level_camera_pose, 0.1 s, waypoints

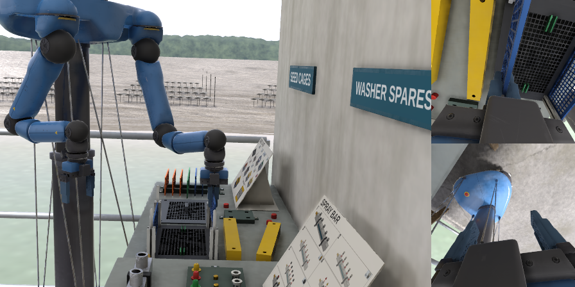R -454 464 1520, 0 100 0, -55 0 -84, 94. L 7 481 1545, 0 100 0, -100 0 -5, 9. Base. Camera 1459, 1 17 99, 100 -4 0
R387616630500600500445500416094 L502620636500600500400500495009 B500500500

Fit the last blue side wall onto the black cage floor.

L502624636500600500400500495000 B500501500
